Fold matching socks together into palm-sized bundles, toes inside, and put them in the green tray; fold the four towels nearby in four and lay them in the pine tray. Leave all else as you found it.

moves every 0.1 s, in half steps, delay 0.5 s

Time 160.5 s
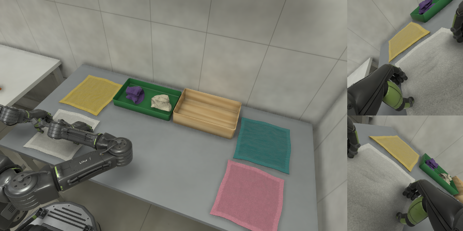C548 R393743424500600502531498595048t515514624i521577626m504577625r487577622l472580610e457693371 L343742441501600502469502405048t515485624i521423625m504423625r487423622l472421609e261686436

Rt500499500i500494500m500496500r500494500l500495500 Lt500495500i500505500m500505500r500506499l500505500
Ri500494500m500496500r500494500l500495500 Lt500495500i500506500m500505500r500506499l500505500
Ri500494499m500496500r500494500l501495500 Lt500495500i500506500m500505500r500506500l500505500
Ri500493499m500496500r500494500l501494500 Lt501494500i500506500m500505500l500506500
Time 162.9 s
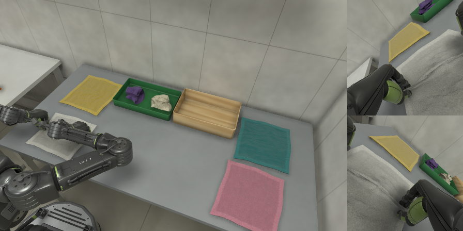C548 R393743424500600502531498595008t515523624i521545624m504547624r487547622l472550609e457693371 L343741441501600502469502405003t515467625i521450626m505450625r487453622l472451610e261686436

Rt503534486
hold
hold
hold
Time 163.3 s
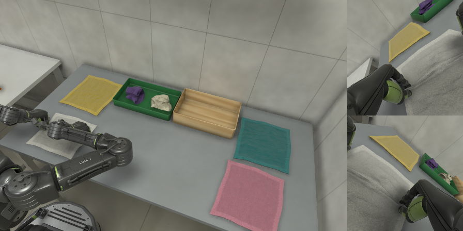C548 R393743424500600502531498595002t516529624i521547624m506547624r487547622l472550609e457693371 L343741441501600502469502405003t515467625i521450626m505450626r487453622l472451610e261686436

hold
hold
hold
hold
hold
hold
hold
hold
hold
hold
hold
hold
hold
Rt503534486
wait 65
R500502500 L498504499
R499492498 L498494499
R499480498 L498482499
R499466498 L498466499
R499456498498500501500 L498454499498500501500
R499450496 L499448498
R499448496t503534485 L499446498498500501500
R499446496496500499500 L499446496496500501500
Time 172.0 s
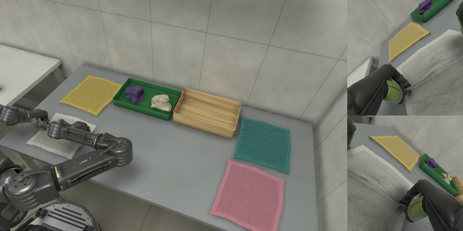C548 R393742424500600502531498595002t516530624i521547625m506547625r487547622l472550609e457692371 L343741441501600502469502405003t515467625i521449626m505450626r487453622l472451610e261686436

R499446496494500502500e497462505 L499446496494500502500e498484499
R498446492492500502500 L498448492493500504500e499466498
R497448488492500502500 L497448488493500504500
R496448487492498502500 L496446487492500502500
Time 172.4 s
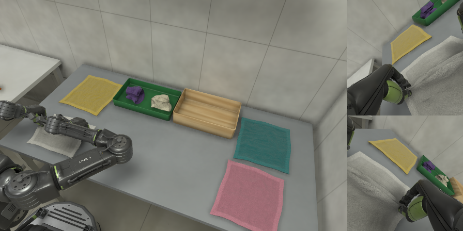C548 R393734424500600501531499595002t516530624i521547625m506547625r487547622l472550609e457688372 L343732441501600501469501405003t515467625i521449626m505450626r487453622l472451610e260681435

R496452485490498503500 L494452485490500503500m500510495
R494454485490500503500 L494454485490500503500
R494460485492500502500m499491495 L496458485492500502500
R496464487494500502500 L496464485494500502500t504462483
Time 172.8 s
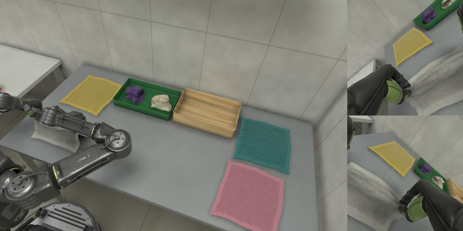C548 R392723423499600497532504595002t516530624i521547625m506547625r487547622l472550609e457681372 L343721440499600496469496405003t515467625i521450626m505450625r487453622l472451610e260675435

R496472487494500502500 L496472487496500501500
R497482490t503535485 L496482493
L497494497499500502500m502510495
L499498498t504462482
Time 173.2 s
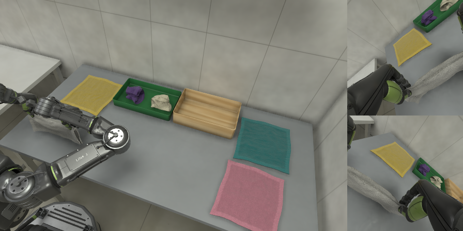C548 R391712420497599490531510594002t516530624i521547624m506547625r487547622l472550609e456675373 L342711436497599490469490406002t515468625i521450626m503451625r487453622l472451610e260669434

hold
hold
hold
hold
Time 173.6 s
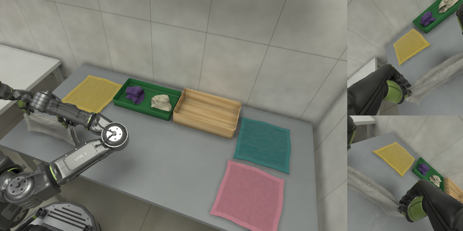C548 R390706417496599487531514594001t516530624i521547624m504546624r487547622l472550609e455672373 L341705434496599487469487406002t515467625i521449626m503451625r487453622l472451610e260665433

R500500500
hold
hold
hold
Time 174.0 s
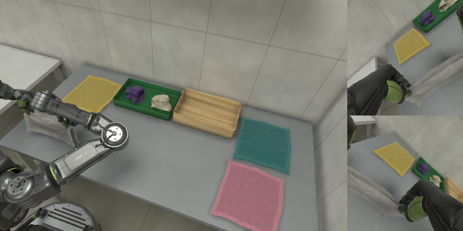C548 R391706417496599487531514594001t516530624i521547625m504546625r487547622l472550609e455672373 L341705434495599487469486406002t515467625i521449626m502452625r487453622l472451610e261665433

hold
hold
hold
hold
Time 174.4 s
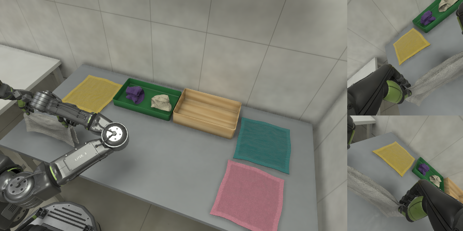C548 R391707418496599487531514594001t516530624i521547625m504546625r487547622l472550609e455672373 L341705434495599487469486406002t515467625i521449626m502452625r487453622l472451610e261665433

hold
hold
hold
hold
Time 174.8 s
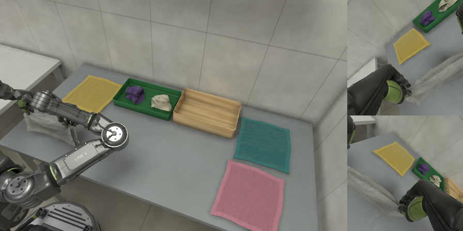C548 R391707418496599487531514594001t516530624i521547625m504546625r487547622l472550609e455672373 L341705434495599487469486406002t515467625i521449626m502452625r487453622l472451610e261665433

hold
hold
hold
hold
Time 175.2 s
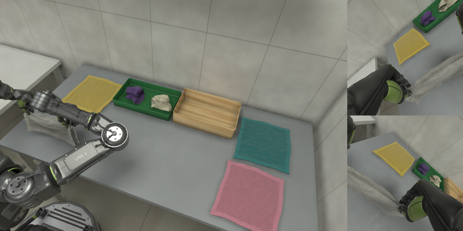C548 R391707418496599487531514594001t516530624i521547625m504546625r487547622l472550609e455672373 L341705434495599487469486406002t515467625i521449626m502452625r487453622l472451610e261665433

hold
hold
hold
hold
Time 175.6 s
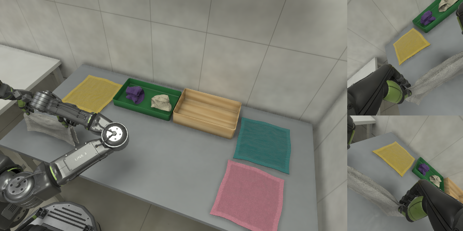C548 R391707418496599487531514594001t516530624i521547625m504546625r487547622l472550609e455672373 L341705434495599487469486406002t515467625i521449626m502452625r487453622l472451610e261665433

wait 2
R496498485e500484494 L494498485
R491500469498500501500e504472486 L490500472498500501500
R489502462496500501500e502482491 L488502464496500501500
R489504462494500502500e501492496 L487504462496500501500
R488508466494500502500 L488508464494500502500
R489514470494500502500 L489514468494500502500t504461482
R493524477492500502500 L493522477490500503500
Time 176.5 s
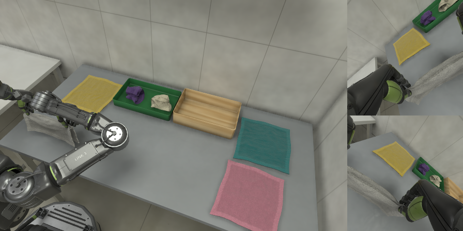C548 R390707417496599487531514594001t516530624i521547625m504546625r487547622l472550609e455671373 L340705433495599487469486406002t515467625i521449626m502452625r487453622l472451610e261665433

R496530487488500503500 L497530488488500503500
R499534498487500504500 L499534498488500503500
R502534508488500503500 L502534508488500503500
R505528519491500505500 L505530519490500503500
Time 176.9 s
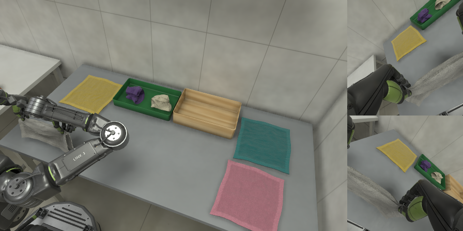C548 R388708409494598484531517593001t516530624i521547624m504546624r487547622l472550609e456668371 L338706425494599484469483406002t515467625i521450626m502452625r487453622l472451610e260665433

R510522526493500504500 L508524527492500502500
R511518530492500502500 L509518531493500504500
R509516533492500502500 L509516531493500504500
R509516531494500502500 L509518531494500502500
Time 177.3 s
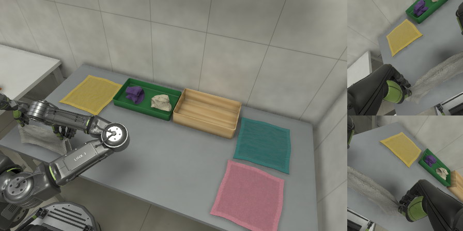C548 R387715406492597476531525592001t516530624i521547624m504546624r487547622l472550609e456672372 L337713422492597476469475408002t515467625i521450626m502452625r487453622l472451610e260668434

R510520528496500501500 L510520528496500501500
R510522526496500501500 L510524526496500501500
R510524526494500502500 L507524525496500501500
R510524526 L507524525496500501500
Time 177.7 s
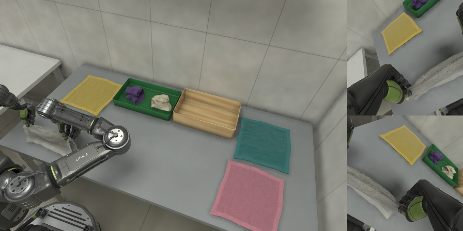C548 R389720411490595469530532590001t516530624i521547624m504545624r487547622l472550609e456676373 L339719428490595470470468410002t515468625i521450626m502452625r487453622l472451610e261673435

R507524525497500503500 L507526525494500502500
R507526523497498503500 L507526525
R509526524496500501500 L507526525496500501500
R509526524 L507526525
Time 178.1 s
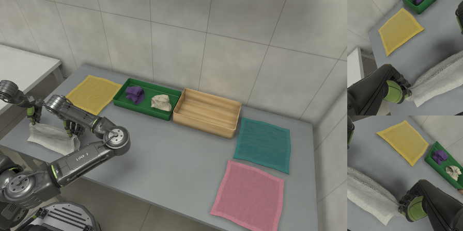C548 R391725418489593465530536588001t516530624i521546624m504545624r487547622l472550609e456679374 L341723434488593466471464412002t515468625i521450626m502452625r487453622l472451610e263676436

R507524525498500501500 L507526523
R507524523 L507524523
R508522521 L506522521498500501500
R507518519500500500500 L505520517
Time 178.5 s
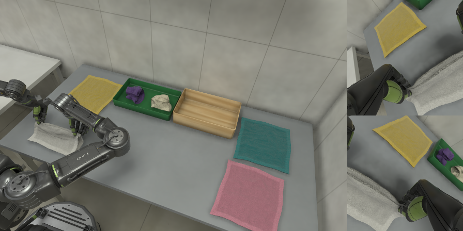C548 R393731424487592462528540587001t516530624i521546624m504545624r487547622l472550609e455683375 L343729440487592462471460413002t515468625i521450626m502453625r487453622l472451610e264680437

R506516513 L504516513
R502508506 L502508508
hold
hold
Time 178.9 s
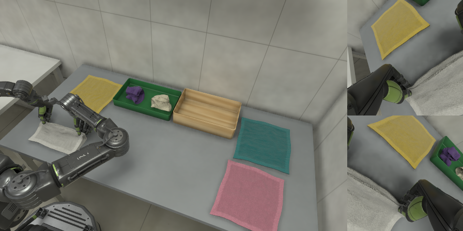C548 R394737429487591460529542586001t516530624i521546624m504545624r487547622l472550609e453686377 L345735446487591461471459414002t515468625i521450626m502453625r487453622l472451610e266683437

hold
R500498500
R502500506498500501500 L501498504
R504502513496500501500 L503500512496500501500
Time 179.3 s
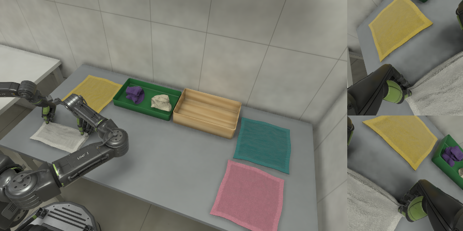C548 R396741432487591460529542586001t516530624i521546624m504545624r487547622l472550609e453688378 L346739449487591460471458414002t515468625i521450626m502453625r487453622l472451610e268685438

R507502519496500501500 L505502519
R508500521496500501500 L506504521496500501500
R507500519497500503500 L507502519496500501500e516494504
R505500517 L505500517
R503500512 L503498512
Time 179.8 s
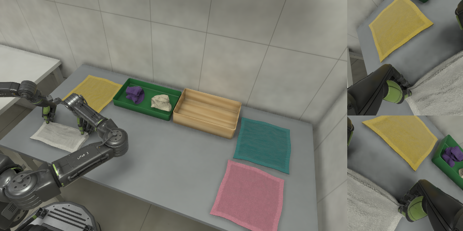C548 R396741433487590459529543586001t516530624i521546624m505545624r487547622l472550609e452688378 L346739450487590460471457414002t515468625i521450626m502453625r487453622l472451610e268685438

R501498504 L501498504
hold
hold
R501498498501500498500t503535486r500501500 L499498498502500499500t504462483
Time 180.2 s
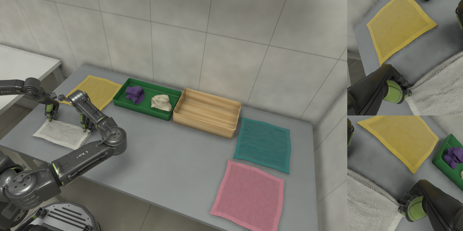C548 R397742438485589457528546584001t516530624i521546624m505545624r487547622l472550609e451688380 L348740454486589457472454416002t515468625i521450626m502453625r487453622l472451610e271685439

R500496500503500497500t502527491i499492496m500500499r500505500l499504501 L500496500504500499500t503471489i499512495m502503498r500495500l499495500
R500496500506500498500t500510498i500508501m499511501r500512500l499512501 L500496500506500498500t501491496i500494500m501490500r500490500l499489501
R501494502508500498500t499497500i500519501m500516501r499519500l500515501 L501494502508500498500t500505499i499484500m500484500r500478502l500483500
R501494504510500497500t499495500i499518501m500520501r500516500l501516500 L501494504510500497500t499507499i499484500m501480501r500485500
R502496506510500497500t499492500i498516499m500516500r500510500l501510499 L502496506510500497500t499510500i498485499m502485500r500490499l501493499
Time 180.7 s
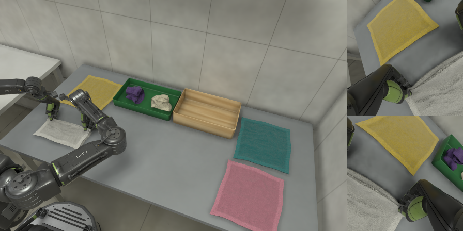C548 R398742439485589457528546585001t516530624i521546624m505545624r487547622l472550609e450689381 L348740455486589457472454416002t515468625i521450626m502453625r487453622l472451610e272684439

R502496508512500497500t500496500i499507499m500508500 L502496508512500497500t500505500i500494499m501494500l501494499
R503496512513500496500i500501500m500501500 L504496513513500496500t500501500i500499499
R505496517515500496500 L505496517515500494500i500502500m500502500r500499500
R506494521515500496500 L505496519517500493500l500499500
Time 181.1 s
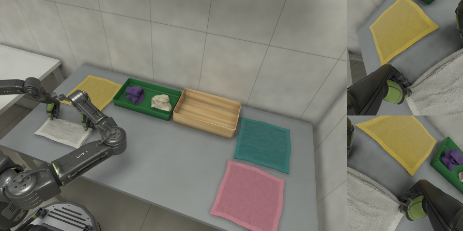C548 R398741440487591460529542586007t516533624i522555626m504555625r487557622l471559610e450688381 L348740456487591460471458414007t516466624i522444626m503444625r487443622l471441610e271684439

R508490523517500493500i500499500 L507492523517500495500m500501500
R510486526519500493500 L510486526517500495500
R509480531517500495500 L511478530517500495500
R512472534517500495500 L510474535517500493500
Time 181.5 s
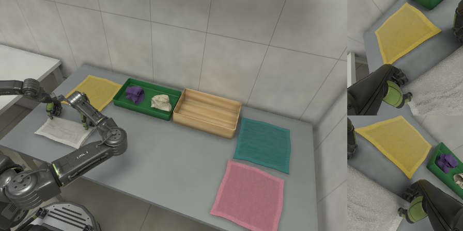C548 R399741442489594469530533590028t515526624i521569625m504569625r487567622l472569609e451688380 L349739459489594469470467410029t515475624i521431625m504431625r487433621l472431609e270684438

R514464542519500495500 L514466542517500493500
R512462542517500495500 L513462544517500495500
R508476527510500497500 L510474528512500497500
R502490508 L502490508
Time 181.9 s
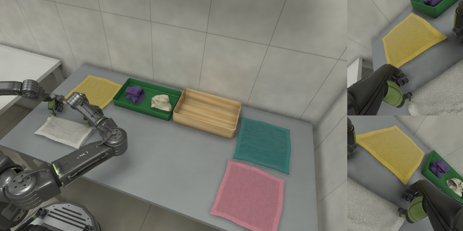C548 R401739448494598481531520593027t515526624i521567626m504568625r487567622l472569609e451688379 L351738465493598481469480407027t515474624i521433625m504432625r487432621l472430609e270683438

hold
hold
R499492517502500499500t500494500i500506500m500506500r500507500l501507500 L502492520502502499500t500506500i500493500m500493500r500493500l500493500
R498486536504500499500t500485500i500515500m500515500r500515500l500516500e479490523 L504488543504504499500t500515500i500484500m500485500r501488500l500484500
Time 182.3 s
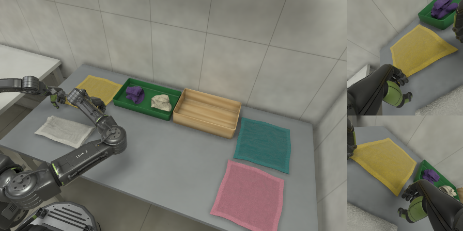C548 R404733458497600493531507595027t515526624i521567626m504568625r487567622l472569609e451686380 L354731474498600493469493405027t515474624i521433625m504432625r487432621l472430609e271681439

R497486547505498496500r500514500e477488523 L505488555504506499500r500488500
R498488551505498496500r500510500l500509500 L505490561503508497500m500491500r500490500
R501490554506500498500 L507492562505508496500
R501492556506500500500i500501500m500501500 L507494560506508498500
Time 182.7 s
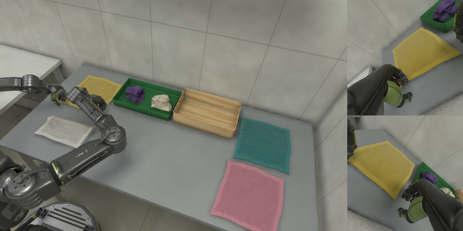C548 R404732459498600495531506595027t515526624i521567626m504568625r487567622l472569609e450686381 L354730475498600495468495405027t515474624i521433625m504432625r487432621l472430609e271681439

R506496557506498498500 L509496560506508498500
R508500556506498498500 L511498559506508498500
R510506556 L511506559504506499500
R511514555502498499500 L512514557504506499500
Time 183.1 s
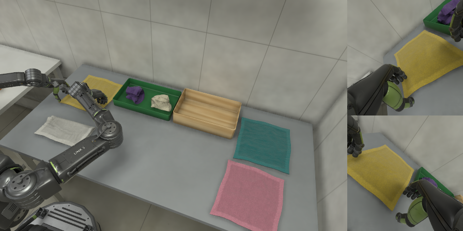C548 R404730469500600498530502595055t515512624i521582626m504582625r487582622l472585609e446684386 L356728487499600497464497407055t515488624i521418625m504418625r487420621l472415609e274681439

R512522549 L512522549502508499500
R510528541 L509528539502508499500
R506532529 L506532527
R505534517e478510510 L504534515
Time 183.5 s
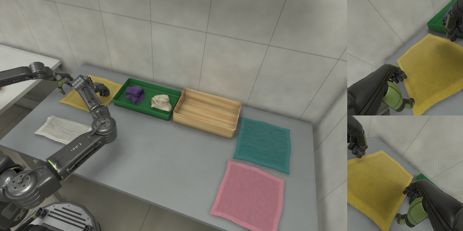C548 R405729482500600501530499596057t515511624i521582626m504583625r487584622l472585609e439685391 L358728501500600500458500409057t515489624i521417625m504417625r487417621l472414609e280682440

R502532508e487512504 L502530506
R503524503 L501524502500500500500
R500520500 L500520500
R500516500 L501516498
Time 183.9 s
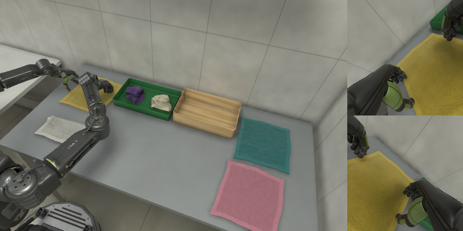C548 R408734493500600501529499596057t515511624i521582626m504583625r487584622l472585609e430688397 L360733512500600501453501412057t515489624i521417625m504417625r487417621l472414609e290685440

R499508498
hold
L499506498i501500500
Lm500499500
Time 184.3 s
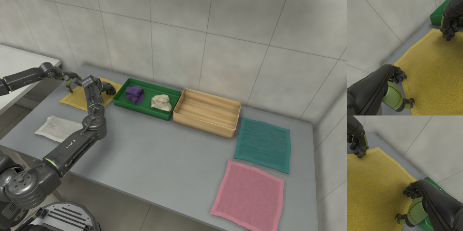C548 R409742496501600501529499596057t515511624i521582626m504583625r487584622l472585609e427690398 L361740515501600501453501412057t515489624i521417625m504417625r487417621l472414609e294689440

Rt500506500i500496500m500495500r500495500l500495500 Lt500494500i501505500m500505500r500505500l500506500
R499504498
Ri500495500m500495500r500495500l500495500 Li500505500r500505500l500506500
R501506498t500505500i500495500m500495500r500495500l500495500 Lt501495500i500505500m500504500r500505500l500506500
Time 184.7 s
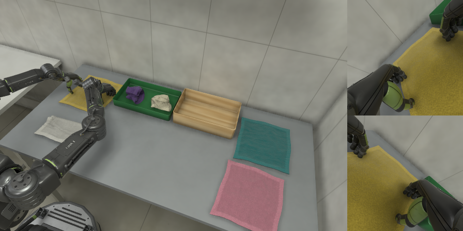C548 R409743496501600502529498596057t515511624i521582626m504583625r487584622l472585609e426691398 L361741515501600502453502412057t515489624i520417625m504418625r487417621l472414609e295690440

Ri500495500m500495500r500494500l500495500 Li500505500m500504500r500505500l500506500
Rt500504500i500494500m500495500r500494500l500495500 Lt501496500m500504500r500505500l500506500
Rt500504500i500494500m500495500r500494499l500495500 Lt500496500i500505500m500504500r500505500l500506500
Rt500505500i500494500m500495500r500494500l500495500 Lt500495500m500504500r500505500l500505500
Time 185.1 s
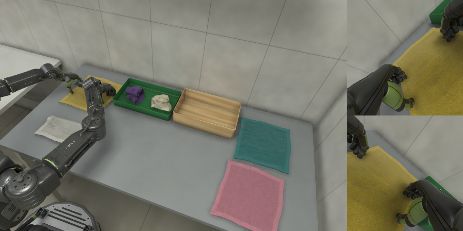C548 R409743496501600502529498596052t515513624i521580626m504580625r487580622l472581609e426691399 L361741515501600502453502412052t514487624i521420625m504421625r487420622l472419609e295690440

Ri500494500m500495500r500494500l500495500 Li500504500m500504500r500505500l500505500
Rt501500500i500493499m500495500r500495500l500495500 Lt501500500i500504500m500504500r500505500l500505500
Ri500493499m500495500r500494500l500495500 Li500504500m500504500r500505500l500505500
Ri500494500m500496500r500494500l500495500 Li500504500m500504501r500505500l500505500
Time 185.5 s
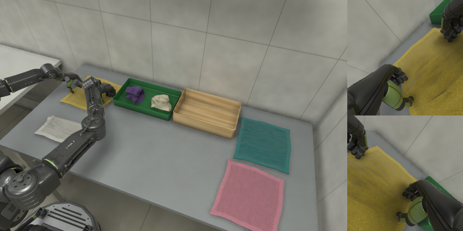C548 R409743496501600502528498596044t515515624i521574626m504574625r487574622l472576609e426692399 L361741515501600502453502412044t515484624i521425625m504425625r487426622l472426609e295690440

Rt500499500i500495500m500496500r500494500l500495500 Li500504500m500504501r500505500l500505500
Ri500495500m500496500r500494500l501495500 L497504497i500505500m500504500r500505500l500505500
Ri500494499m500496500r500494500l501495500 Li500505500m500505500r500505500l501505500
Ri500494500m500496501r500494500l500495500 Li500505500m500505500r500505500l501505500
